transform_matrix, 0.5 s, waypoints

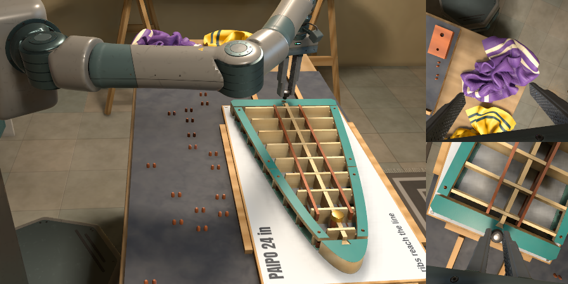R 674 -405 972, -1 0 -100, -97 26 1, 22. L 639 172 1105, 0 0 -100, 0 100 0, 128. Base. Camera -235 -1266 1620, 50 66 -56, 81 -58 4
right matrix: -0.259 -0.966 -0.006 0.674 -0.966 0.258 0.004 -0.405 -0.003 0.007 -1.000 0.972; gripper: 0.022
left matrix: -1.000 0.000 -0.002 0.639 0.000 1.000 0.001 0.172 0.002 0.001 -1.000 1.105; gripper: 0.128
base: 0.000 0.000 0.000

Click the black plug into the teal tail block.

right matrix: -0.260 -0.965 -0.002 0.674 -0.965 0.260 0.002 -0.403 -0.001 0.002 -1.000 0.969; gripper: 0.000
left matrix: -1.000 0.000 -0.002 0.639 0.000 1.000 0.001 0.173 0.002 0.001 -1.000 1.105
